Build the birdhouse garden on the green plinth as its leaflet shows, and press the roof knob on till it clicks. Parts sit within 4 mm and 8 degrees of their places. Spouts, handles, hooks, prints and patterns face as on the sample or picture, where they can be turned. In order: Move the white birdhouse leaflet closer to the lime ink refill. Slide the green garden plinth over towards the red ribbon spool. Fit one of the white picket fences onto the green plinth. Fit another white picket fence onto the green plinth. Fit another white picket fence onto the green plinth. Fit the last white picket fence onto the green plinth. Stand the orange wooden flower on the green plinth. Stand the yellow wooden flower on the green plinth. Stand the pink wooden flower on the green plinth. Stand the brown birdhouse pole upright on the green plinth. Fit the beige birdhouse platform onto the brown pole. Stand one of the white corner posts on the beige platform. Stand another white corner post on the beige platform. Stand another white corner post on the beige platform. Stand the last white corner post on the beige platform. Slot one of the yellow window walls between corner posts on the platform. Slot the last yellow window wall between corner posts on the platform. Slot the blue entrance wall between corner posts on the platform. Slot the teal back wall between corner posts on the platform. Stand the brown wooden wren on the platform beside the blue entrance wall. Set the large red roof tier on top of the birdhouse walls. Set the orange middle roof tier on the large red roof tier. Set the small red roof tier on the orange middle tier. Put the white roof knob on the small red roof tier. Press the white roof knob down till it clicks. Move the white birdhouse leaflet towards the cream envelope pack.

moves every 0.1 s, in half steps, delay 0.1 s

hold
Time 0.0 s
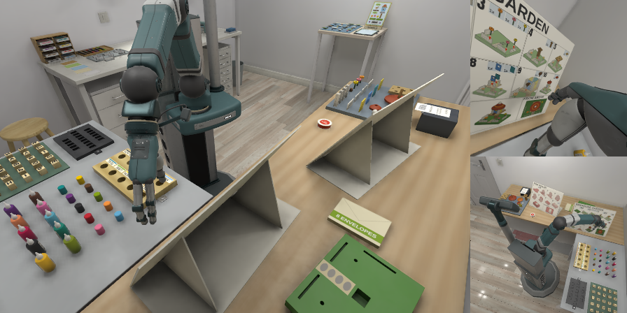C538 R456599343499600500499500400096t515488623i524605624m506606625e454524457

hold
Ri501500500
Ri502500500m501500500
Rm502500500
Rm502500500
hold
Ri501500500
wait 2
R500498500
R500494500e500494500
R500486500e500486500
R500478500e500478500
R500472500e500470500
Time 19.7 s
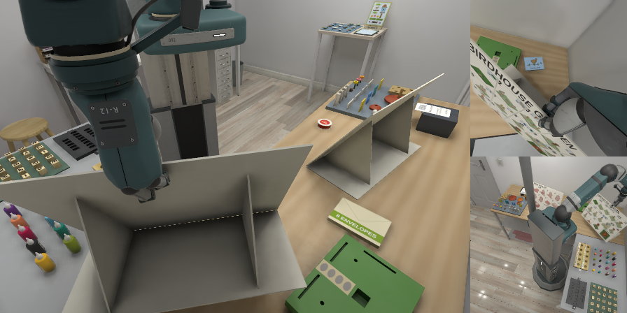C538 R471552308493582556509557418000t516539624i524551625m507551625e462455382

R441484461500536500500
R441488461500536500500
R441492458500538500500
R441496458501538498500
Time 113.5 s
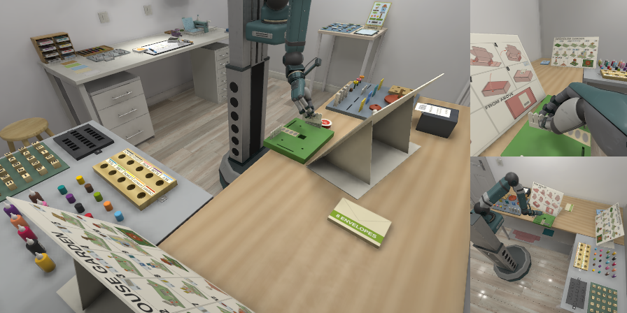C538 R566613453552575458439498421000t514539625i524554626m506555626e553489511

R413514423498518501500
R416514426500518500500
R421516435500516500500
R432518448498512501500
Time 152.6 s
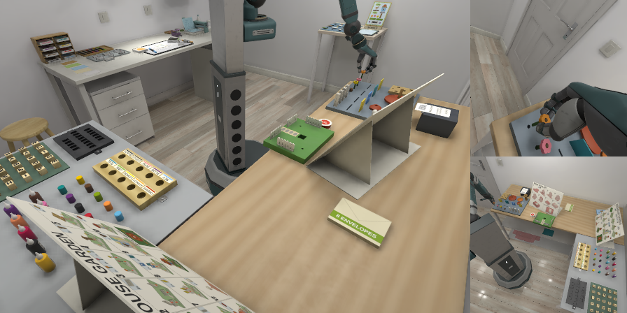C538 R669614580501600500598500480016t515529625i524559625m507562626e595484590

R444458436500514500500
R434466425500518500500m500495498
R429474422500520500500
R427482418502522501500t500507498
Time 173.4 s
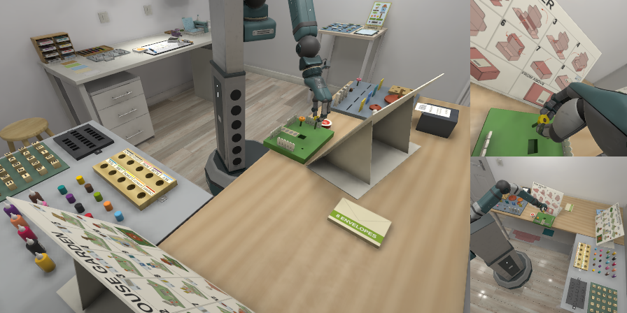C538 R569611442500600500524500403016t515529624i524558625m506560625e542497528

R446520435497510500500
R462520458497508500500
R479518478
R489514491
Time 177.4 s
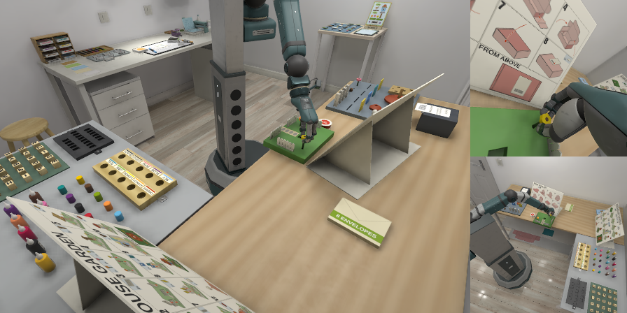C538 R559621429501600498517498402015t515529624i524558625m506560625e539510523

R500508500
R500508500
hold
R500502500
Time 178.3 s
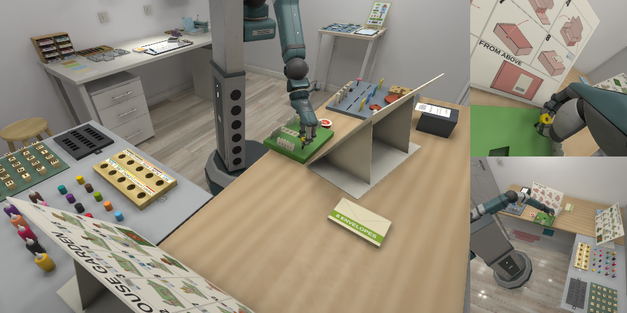C538 R559623429501600498517498401015t515529624i524558625m506560625e539511522

R500514500t503528490i497485494m499487494
R500514500
Rm499487494
Ri498493497m500489495
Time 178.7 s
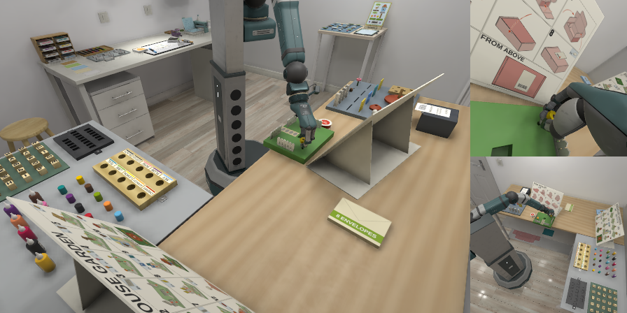C538 R559626429501600498517498401000t516541621i523550622m506555623e539514522

Rt502516493m500490496
Rt502517493
Ri499491497m498488495
Rt501518493
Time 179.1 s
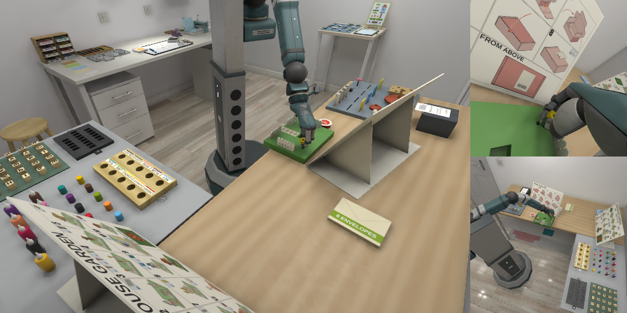C538 R559625429500600498517498401000t517542621i522551623m506555624e539514522

hold
R502492501t501519492i497491496m500487494
R500488500
R500486500
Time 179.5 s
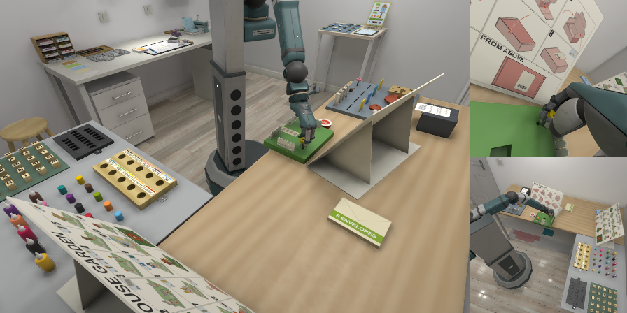C538 R559625429501600498517498401000t517542622i522550624m507556625e539513522

Rt501520491i498489496m498486493
R502496501t501517493i499491497m498487494
Rt500512495i499493497m498490495
Ri498494497
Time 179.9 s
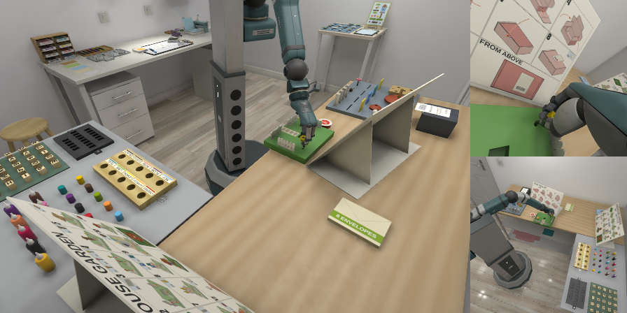C538 R559623429501600498517497402000t517541622i523549624m507555625e539512522

hold
Rt500506498i499497499m500493497
hold
hold
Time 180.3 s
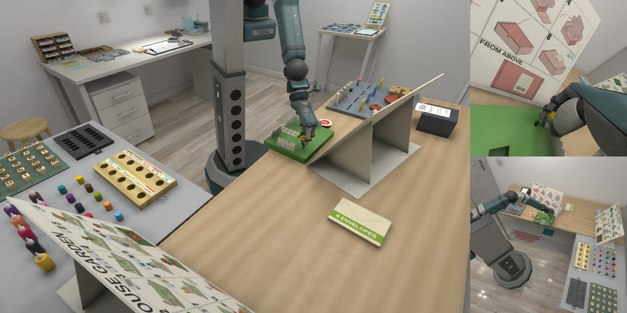C538 R559623429501600498517498401000t517541622i523550624m506555625e539512522

R500500503495490506500t500508498
R503500502490480515500t500509497i499495498
R503498502488474519500m500492497
R503500502488474519500t500510496
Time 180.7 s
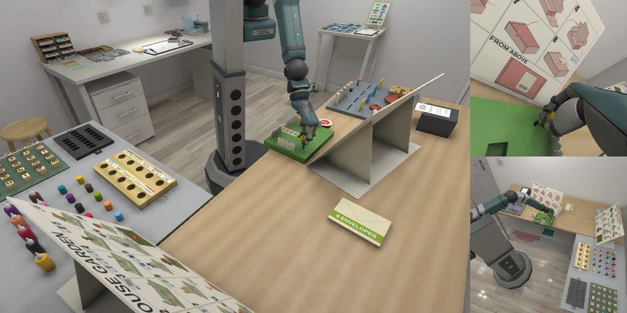C538 R559623429493599492529494405000t517540623i523550624m506555625e539511523

R503500502489478517500t500511496i499495498m499491496
R503500502492482514500
R502498501494488508500t500508498i499496499m499493497
R502498501496494505500
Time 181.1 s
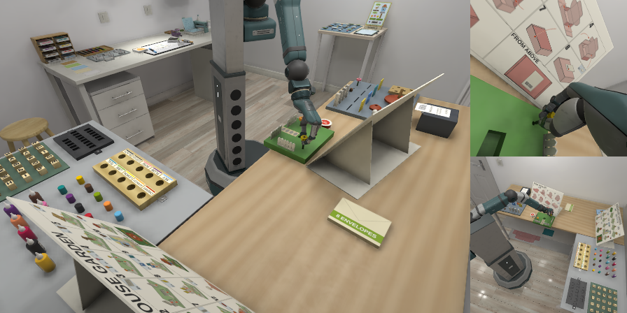C538 R559623429484597484542492410000t517540623i523549624m506554625e540510523

Rt500508497
hold
hold
Rt500511496i499495498m500491496
Rt500514495i498494497m500490495
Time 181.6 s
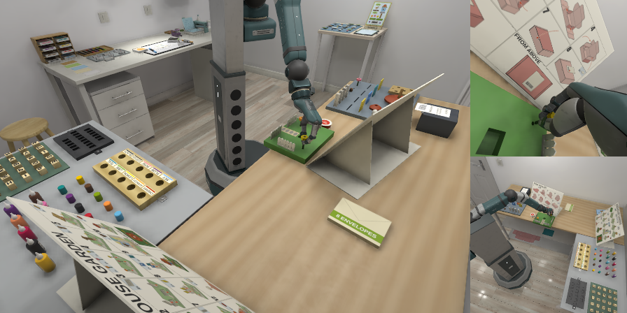C538 R559623429484597483543491410000t517540623i523549625m506554626e540510523

Rt500515494i498493497
Rt500516494m499489494
Rm498489494
R500502500
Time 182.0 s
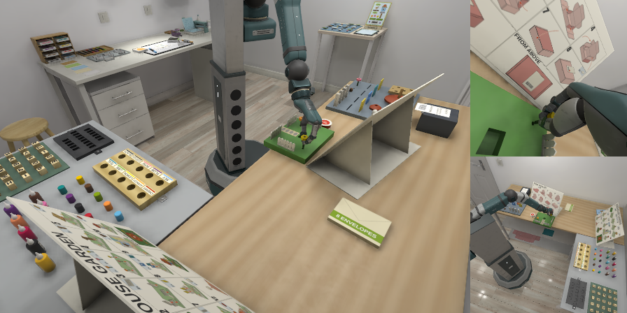C538 R559623429484597483543492410000t517540623i523549625m508554625e540510523

R500506500498496503500
R502508501495492506500
R502508501
R501508498
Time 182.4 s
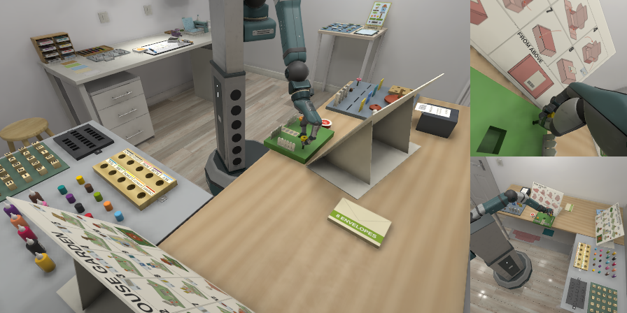C538 R560624429482596481547491412000t517541623i523549625m506554625e540511523

R500508500
R500512500t501518492i498491496m499487493
R500514500t501520491i498489495m499486493
R502516501t502523489i497488494m499486492
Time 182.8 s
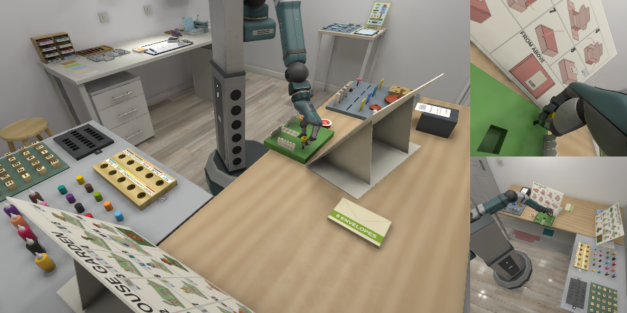C538 R560625429482596480547490412000t517541623i523549625m505553625e540512523

Ri496489495m500488494
R500506500
Rt501516493i496490496m499495498
Ri497487495
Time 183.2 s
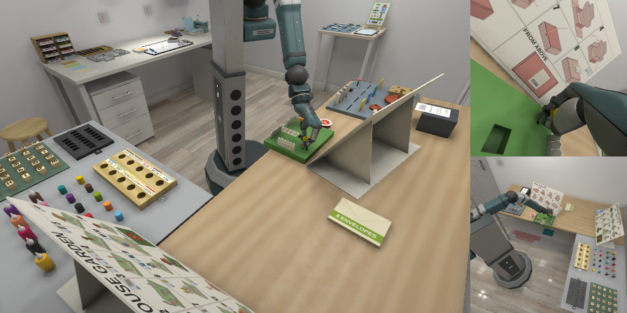C538 R560627429482596480547491412000t516545621i523550625m505546622e541514522

hold
Rt502517493m500494497
Rt501515494i496490496m499495498
Rt501513495m499496498
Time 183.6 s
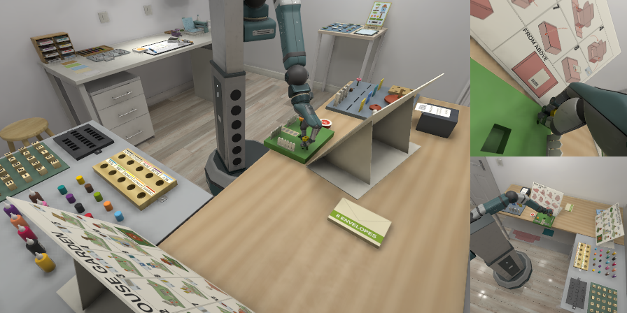C538 R560627429482596480547491412000t517544622i525549625m507546622e541513522

Rt500514494m499495498
R500492500t501515494i495489495m500494497
R500486500
R500486500t501516493i496488495
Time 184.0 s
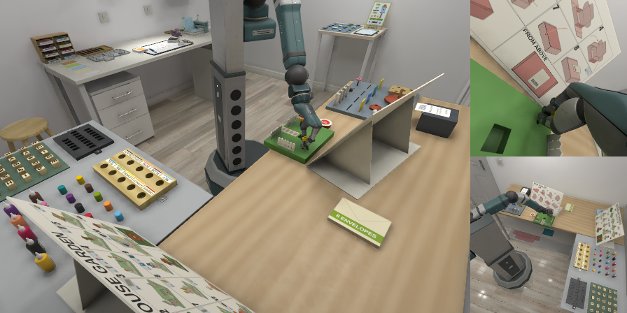C538 R560626429482596480547491412000t516544623i524550626m507546623e541512523

hold
R500498500t501517492
Rt501519492i495488495m498493496
Rm498492496
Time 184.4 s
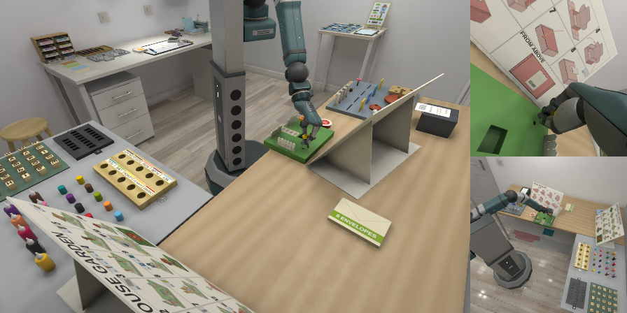C538 R560625429482596480547491412000t517544623i525548625m507546623e540512523

Rt501519491
Rt502519491i496487494
hold
Rt502520490m499492495
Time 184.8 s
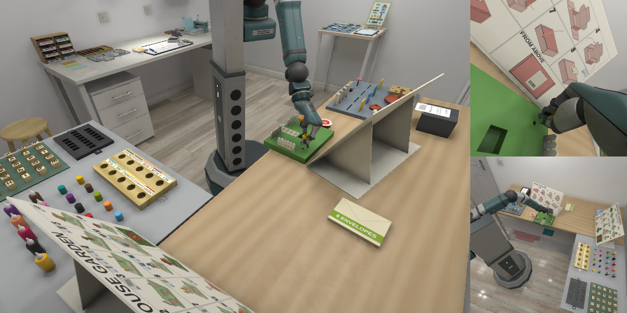C538 R560625429482596480547491412000t516545622i526547625m506545623e540512523

Rt502516493i495494497m500495497
R500498500501502498500m499496497
R497494500506510492500t501521489i493487494m498492495
R496490499512520484500t502521489m498491495
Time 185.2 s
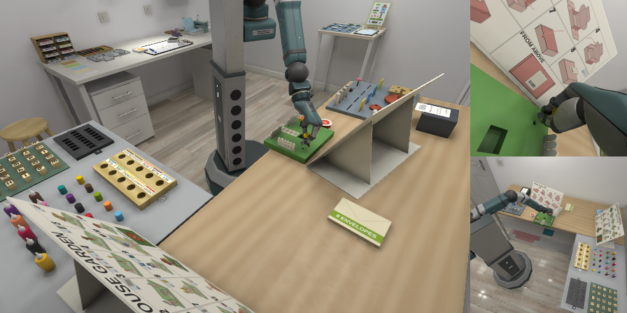C538 R560624429483597482545491411000t516547622i525550625m506545623e540511523

R496488499516528480500i494484493
R497488498516528480500
R497488498514526483500
R496490499511522486500t502521489
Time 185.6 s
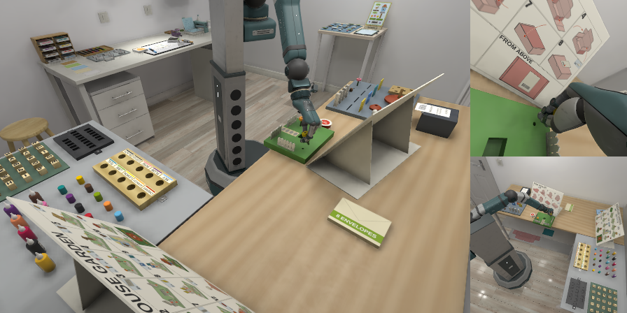C538 R559622429494600494527496404000t516547622i525547625m506544623e539511523

R497494500507514491500i493488494
R498496499505508497500
hold
Rt501514494i496495498m499497498
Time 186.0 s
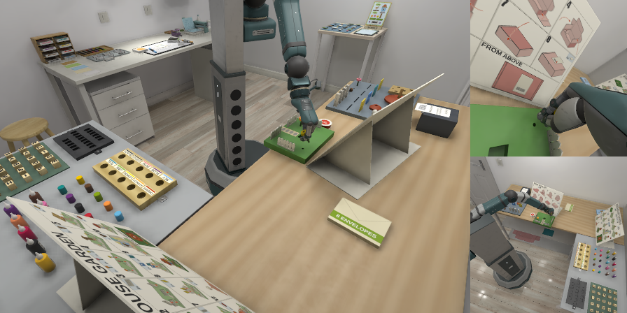C538 R559621429500600500518500402000t516547622i525545624m506544623e539510523

R499500502500500500500
Rt502516493i495495497m500496497
R500500500t503518492i496492496m500495497
Rt502516492
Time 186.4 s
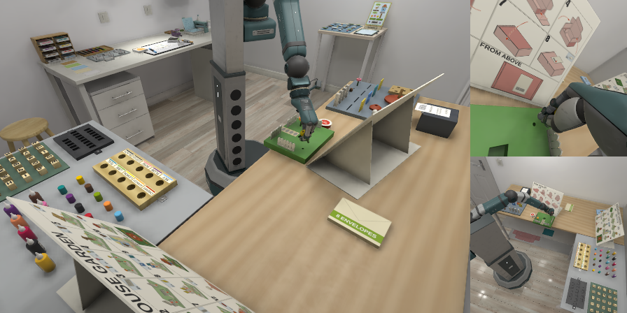C538 R559621429500600500517500402000t516548622i524549625m506545623e539510523

Rt502520490i494484493m499490495
Ri495489494m501492495
Rt503517491i495490495m501493496
Rt502510494i496496497m501498497
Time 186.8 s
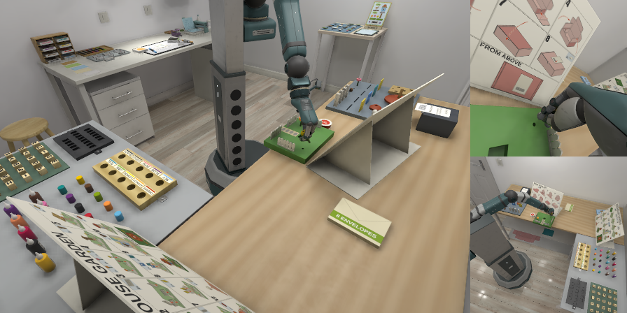C538 R559621429500600500517500402000t515550621i525546624m504544622e539511523

Rt501496500i499504500m502507501
Rt500485504i499509501m501513503
Rt499484505i500510501m501514504
Ri499508501m501514505
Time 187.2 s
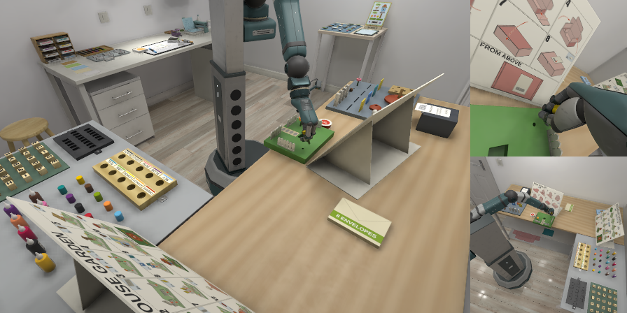C538 R559621429500600500518500402000t516551620i525553625m505548622e539510523

Ri499505500m501514504
Rm501507502
Ri499501500
Rm501500500
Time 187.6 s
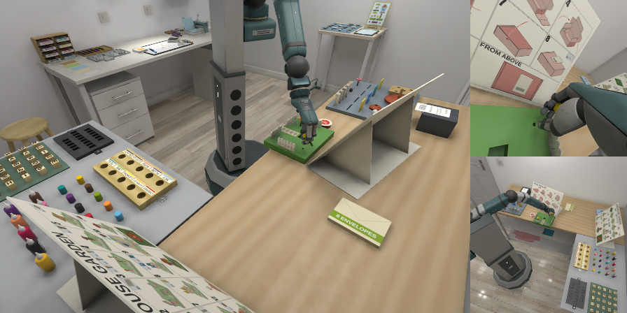C538 R559621429500600500518500402011t515536625i524560625m507564627e539510523

Rm500498499
Ri500499500m500497499
Rm500496499
Rm500495499
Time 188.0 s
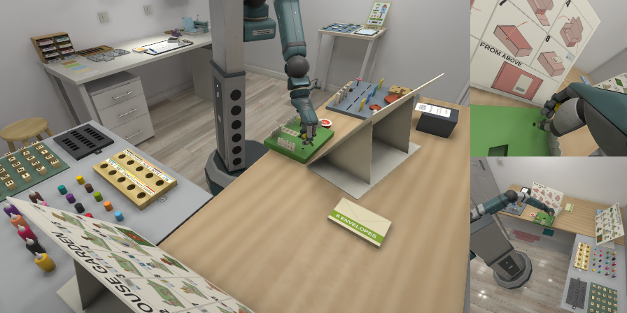C538 R559621429500600500518500402010t515536625i523559625m507563626e539510523

Rm500495499
hold
Ri501500500m500496499
hold
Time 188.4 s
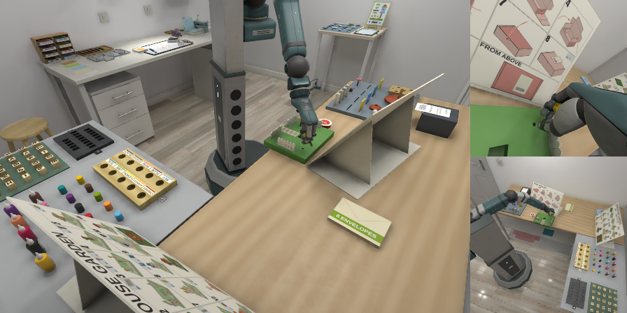C538 R559621429500600500518500402008t515536625i523558625m507559626e539510523

hold
hold
hold
R511488509500498500500i499500500
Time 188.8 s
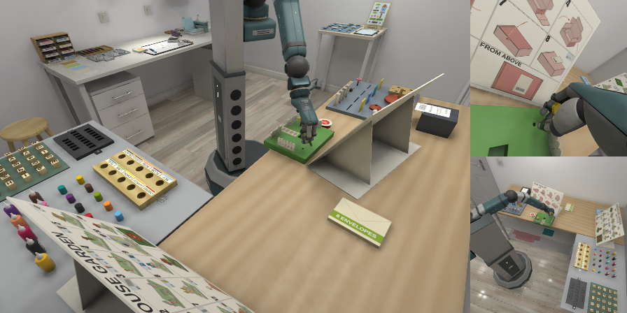C538 R559621429500600500518500402007t515536625i524558625m507557625e539510523

R524478521500496500500
R542478538500492500500
R556484552500490500500i500501501m500500499
R570490563500486500500
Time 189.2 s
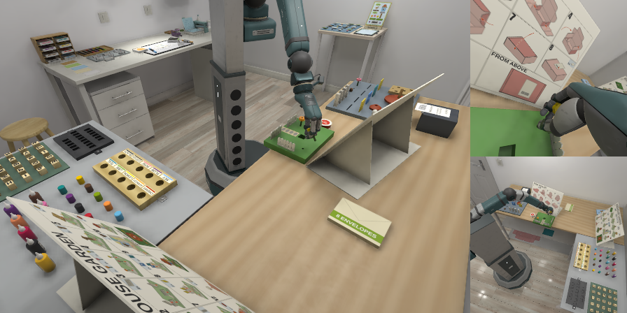C538 R565617435500600500522500402007t515536625i524557625m507557625e543503526

R574492571500486500500
R578496576500484500500
R578498576500484500500
R579500574502484501500m500500501
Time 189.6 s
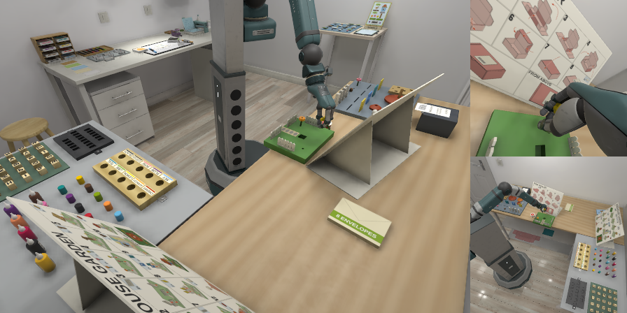C538 R581616450500600499532499405007t515536625i524558626m507558625e550496531

R579502574503482500500
R581506576500482500500
R579510574500482500500
R577512573500482500500i500500499
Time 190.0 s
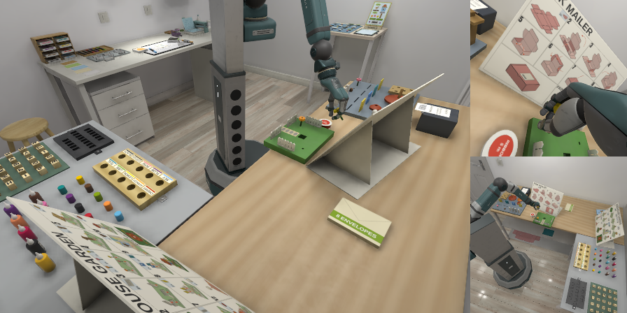C538 R597617465500600499544499410008t515536625i524558626m506559626e559492536

R574518571501482498500
R565526566501484498500m500499499
R551536555502488501500i500501500
R533544533500492500500m500498499
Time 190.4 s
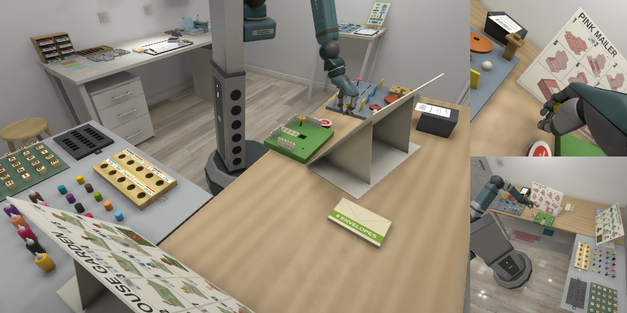C538 R611621479500600500555500416007t515536625i524557625m506558625e567494540

R515546514
R505540504
R503530502i500501501
R502522501
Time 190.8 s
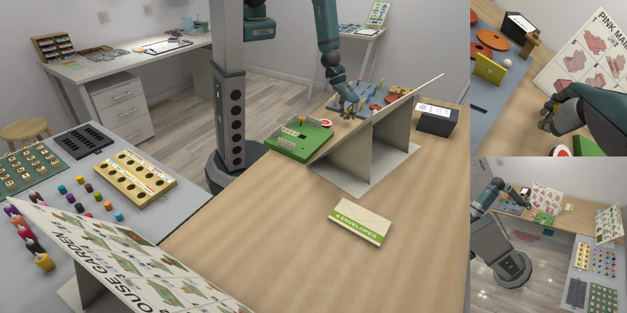C538 R613630482500600500557500418007t515536625i524558625m506557625e570501539

R500516500500500500500
R499512502m499500500
R500506500
R500502500m500500501
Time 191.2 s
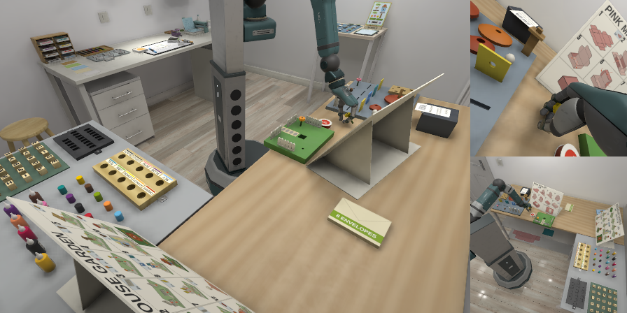C538 R613634482500600500557500418007t515536625i524558626m506557625e570503538

R500500500
hold
hold
hold
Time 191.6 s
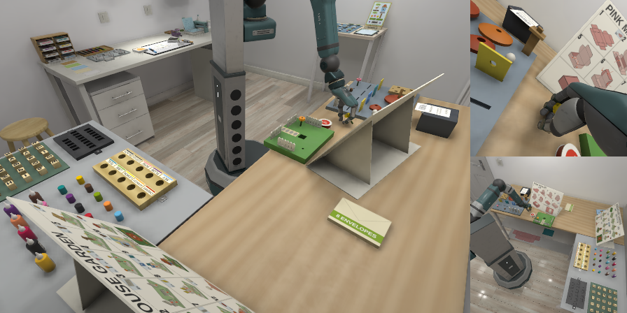C538 R614634482500600500557500418008t515536625i524558626m506558626e570503538

Rt500498500m500502500
Rm501502500
Rm501502500
Rt500497500m501502500
Rm501502500
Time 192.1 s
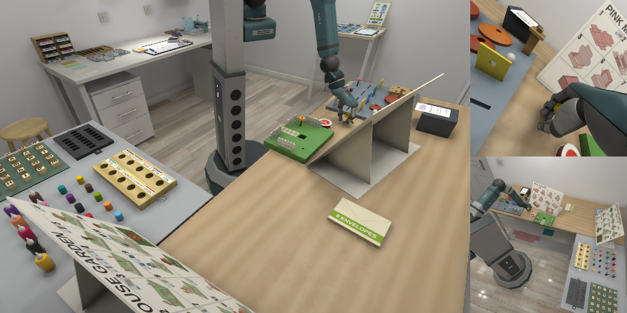C538 R614634482500600500557500418011t515534625i524558626m507560626e570503538

Rt500497500m501502500
Rt500497500m500502500
Rt500496500m500502500
Rm499502500
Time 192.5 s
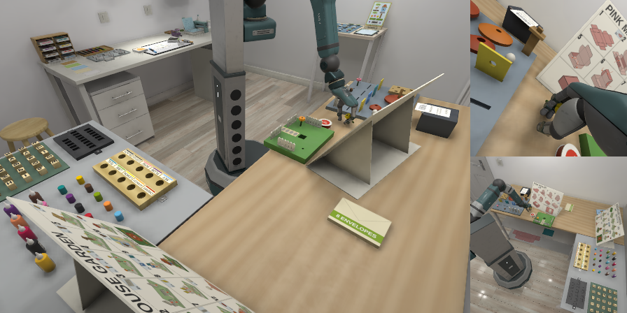C538 R614634482500600500557500418016t515530625i524558626m507563626e570503538

Rt499496500m499502500
Rt499496500m499503500
Rt499496500m500503500
Rt499496500m500503500
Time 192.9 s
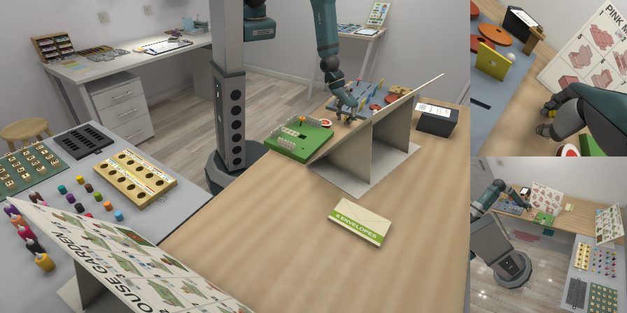C538 R614634482500600500557500418022t514526625i524558626m506566626e570503538

Rt499496500m499503500
Rm499503500
Rm499503500
Rm499503500
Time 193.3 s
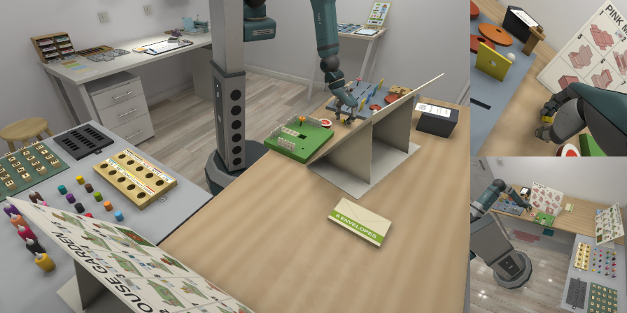C538 R614634482500600500557500418028t513522625i524558626m506570626e570503538

Rm499503500
Rm499503500
R500496500m500503500
R500486500m500503500
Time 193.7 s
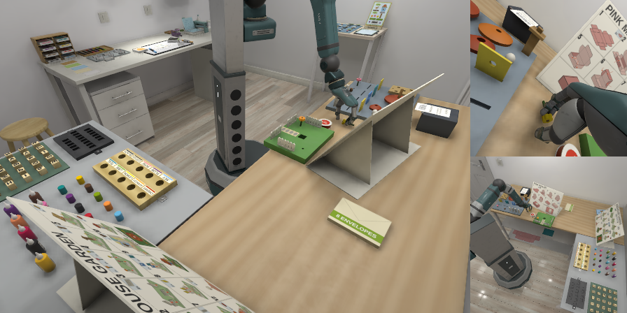C538 R614633482500600500557500418030t513521625i524558626m504574626e570503538

R500474500t500500499m500503500
R499464502m500503500
R499460502m500503500
R500464500m500503500
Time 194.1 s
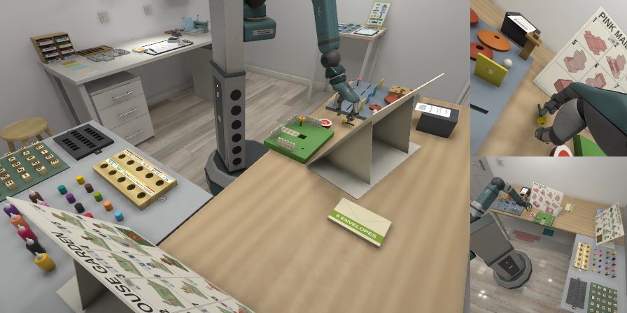C538 R613627482500600500557500418032t513521624i524558626m505578626e569497540

R500472500m500504500
R500484500
R500492500m500503500
R500498500m500503500
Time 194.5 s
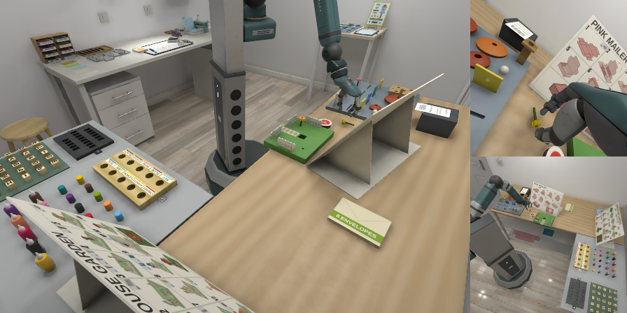C538 R613623482500600500557500418034t513521624i524558626m504581626e568494541

Rm500503500
Rm500503500
Rm500503500
Rm500503500
Rm500503500
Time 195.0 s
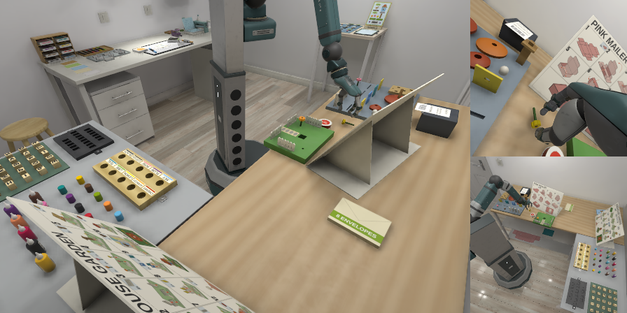C538 R613623482500600500557500418036t513521624i524558626m504587626e568494541

Rm500503499
Rm500503499
Rt500499500i500502500
Rt500493502i499512503m500489497
Rt501481502i499529503m500469484
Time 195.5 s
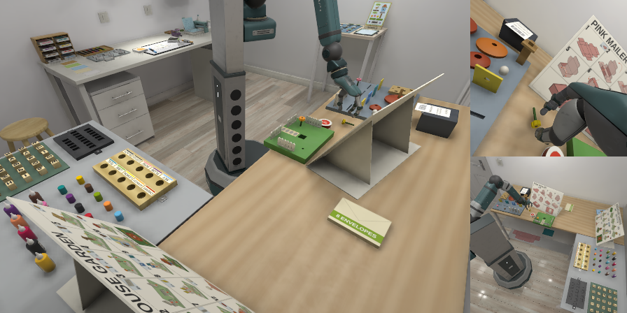C538 R613623482500600500557500418040t513520624i524562627m504587625e568494541

Rt502473500i494539499m501460465
Rt502474497i494534495m502468454
Rt501483497i494520495
Ri496509497
